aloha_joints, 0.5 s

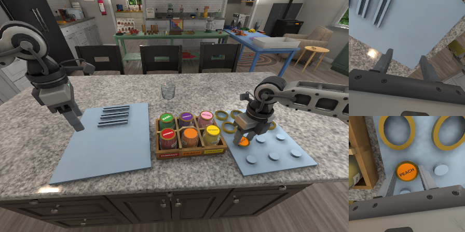R joints 91 42 -102 96 -90 79 -155, 467 -190 34, 0 0 -100, 48 -88 0, 52. L joints 115 77 -105 117 -81 96 -10, 363 342 154, 0 0 -100, -76 -65 0, 62. Torso joints 354. Base. Head 9 42. Camera 123 13 425, 74 12 -67, 16 -99 0
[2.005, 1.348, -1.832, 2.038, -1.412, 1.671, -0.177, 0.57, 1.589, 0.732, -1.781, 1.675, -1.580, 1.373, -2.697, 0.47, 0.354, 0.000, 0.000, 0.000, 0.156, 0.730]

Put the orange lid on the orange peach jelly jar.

[2.005, 1.348, -1.832, 2.038, -1.411, 1.671, -0.177, 0.57, 1.709, 0.667, -1.738, 1.706, -1.476, 1.475, -2.700, 0.42, 0.354, 0.000, 0.000, 0.000, 0.158, 0.730]
